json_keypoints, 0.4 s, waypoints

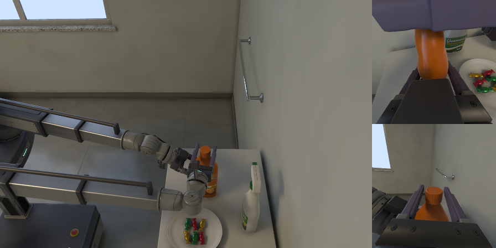R 938 -29 241, 17 98 0, 98 -17 0, 52. L 936 -47 122, 86 -12 -50, -14 -99 0, 59. Camera 935 -823 1065, -6 75 -66, 100 5 -3
{"right": {"points": [917.5, -147.3, 240.3, 902.7, -22.8, 241.0, 974.0, -35.4, 240.8]}, "left": {"points": [832.9, -32.7, 181.3, 930.6, -86.0, 121.5, 941.3, -7.6, 121.6]}}

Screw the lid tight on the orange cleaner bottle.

{"right": {"points": [917.3, -147.1, 240.4, 912.2, -24.3, 241.1, 964.8, -33.7, 240.9]}, "left": {"points": [832.9, -32.7, 181.9, 931.0, -81.2, 121.7, 940.5, -12.3, 121.8]}}
